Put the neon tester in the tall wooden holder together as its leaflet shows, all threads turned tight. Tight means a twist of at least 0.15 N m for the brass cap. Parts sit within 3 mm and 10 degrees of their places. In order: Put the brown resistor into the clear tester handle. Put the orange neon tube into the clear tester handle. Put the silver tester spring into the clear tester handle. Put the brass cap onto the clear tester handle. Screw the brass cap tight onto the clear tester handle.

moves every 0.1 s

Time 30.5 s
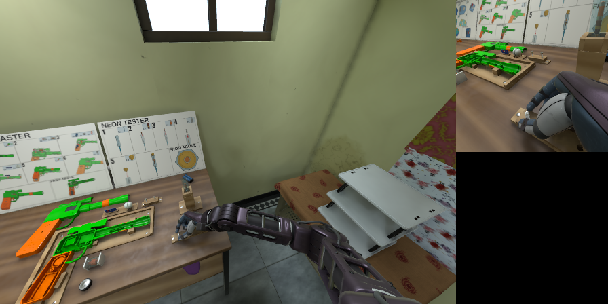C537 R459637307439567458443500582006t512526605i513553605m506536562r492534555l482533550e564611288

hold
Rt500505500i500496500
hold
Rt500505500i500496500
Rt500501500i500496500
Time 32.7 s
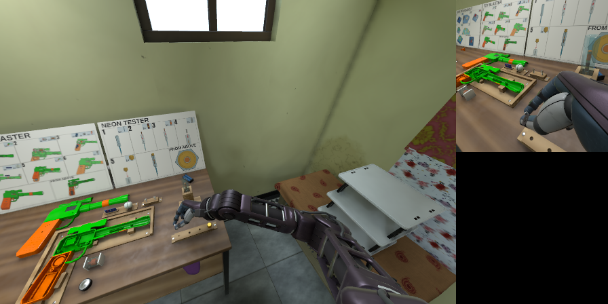C537 R460618308439567458443500582000t513531605i514546605m506536558r492535551l482534546e565605293

R508444514
R509448522
R510453530
R510466541
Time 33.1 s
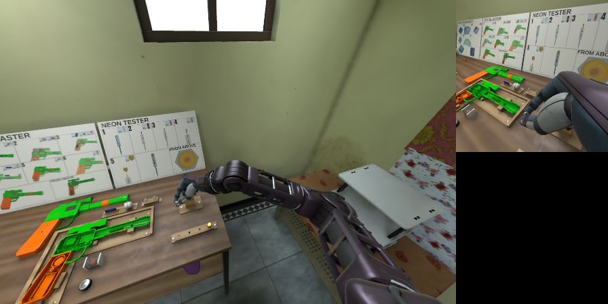C537 R463598316439567458443500582000t513531605i514546605m506536558r492535551l482534546e566592301

R510478549
R508491552
R506499549
R504503539
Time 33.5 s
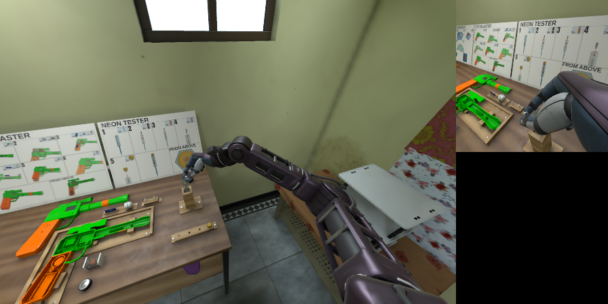C537 R467593335439567457443500582000t513531605i514546605m506536558r492535551l482534546e563586304

R503503527
R501501513
hold
R499500500
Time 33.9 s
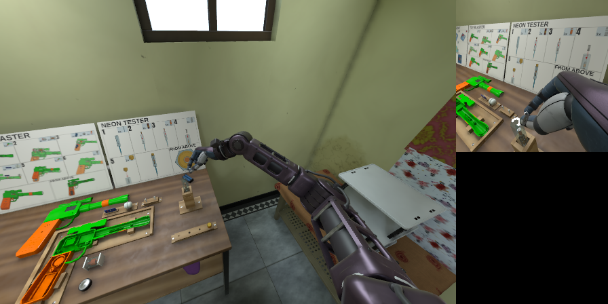C537 R468594342439567458443500582000t513531605i514546605m506536558r492535551l482534546e561586305

hold
hold
R492503494498500499500
R484506490497500499500
R483508489496500498500
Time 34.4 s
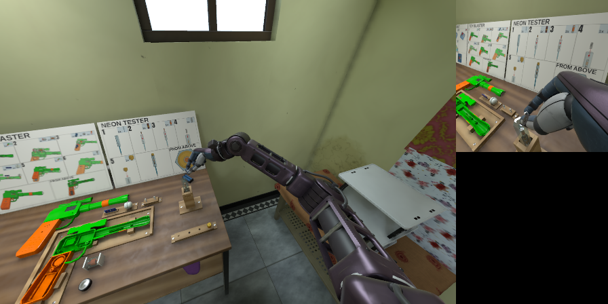C537 R466594341439567457443501582000t513531605i514546605m506536558r492535551l482534546e559586306

R487508492496500498500
R494507496
R497506498
R499505499
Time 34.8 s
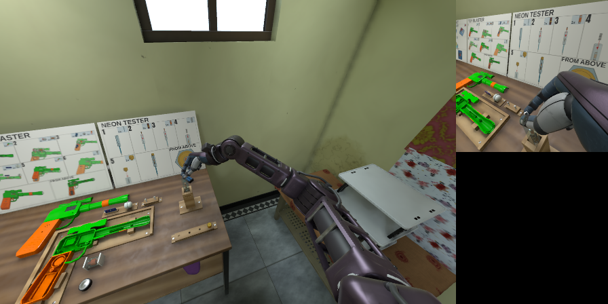C537 R462598339440566454443506582000t513531605i514546605m506536558r492535551l482534546e557587306

R499504498
R499504498
R499504499
hold
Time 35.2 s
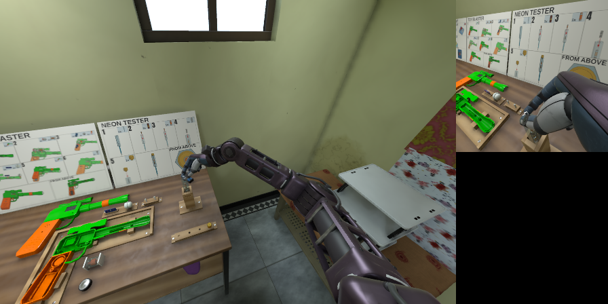C537 R462599339440566454443506582000t513531605i514546605m506536558r492535551l482534546e557588305

hold
hold
Rt500503499i501498499
Rt500501500i500501500
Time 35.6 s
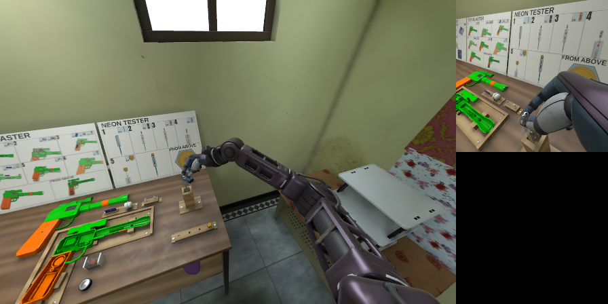C537 R462599339440566454443506582000t513531605i514546605m506536558r492535551l482534546e557588306

Rt500498500i500502500
Rt500496500i499504500
Rt500489500i498512500m500500501r500500501l500500501
Rt500489500i498515500m500500502r500500502l500499502
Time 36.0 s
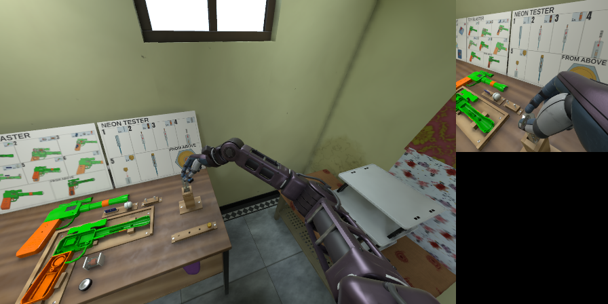C537 R462599339440566454443506582006t513524605i514550604m506536558r492535552l482534546e557588306

Rt500493500i498516500m500499503
Ri499508500m500500502r500500502l500499502
Ri500499500m500500502
Rt500501500m500501502r500500502l500500502
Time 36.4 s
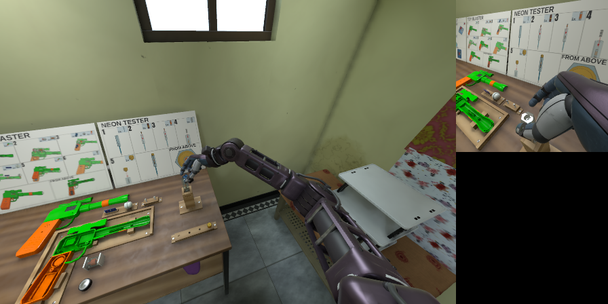C537 R462600339440566454443506582016t513519605i512561605m506536561r492535554l482533549e557588305

R499496499
R499492499501499500500r500499501
R504487492
R513484481502498500500
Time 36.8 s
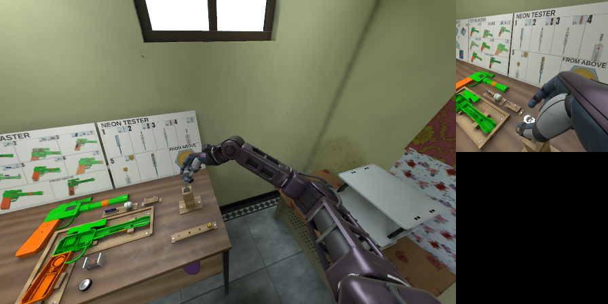C537 R463597337441566454443505582015t513520605i512559605m506537562r492534555l482533550e557587306

R523485470502498500500e532494492
R530491463
R533501462501498500500
R536512465501497499500
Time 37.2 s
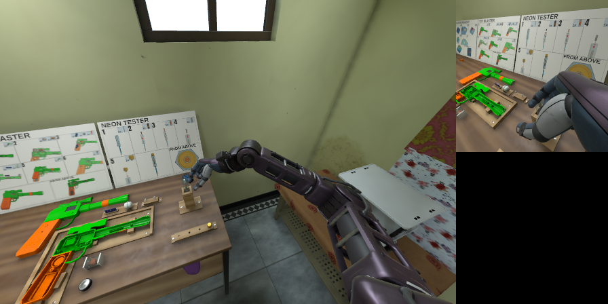C537 R475595325441567455441503581015t513520605i512559605m506537562r492534555l482533550e571586301

R535523473501497499500
R534533482501497500500
R529541491
R524547496501498500500
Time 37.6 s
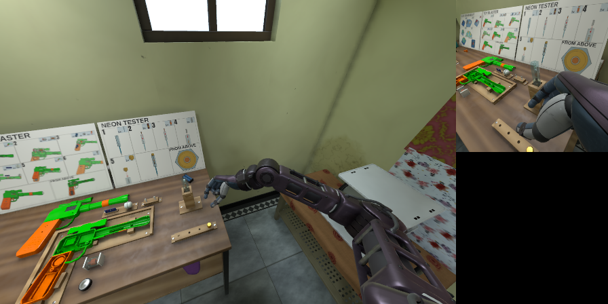C537 R487607319443568454439502579015t513520605i512559605m506537562r492534555l482533550e584590291

R516549500501498499500
R507549503501497499500
R501543505502498499500
R498532504502498500500
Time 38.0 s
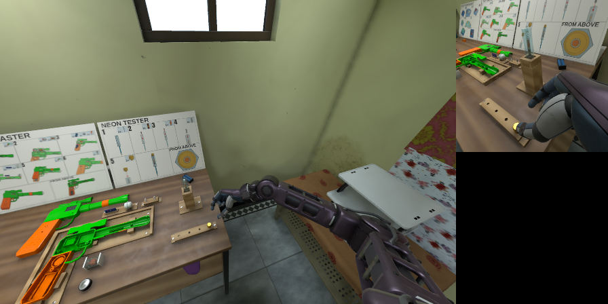C537 R490625320445569453436501577015t513520605i512559605m506537562r492534555l482533550e585597286

R498521503
R499510501
hold
hold
hold
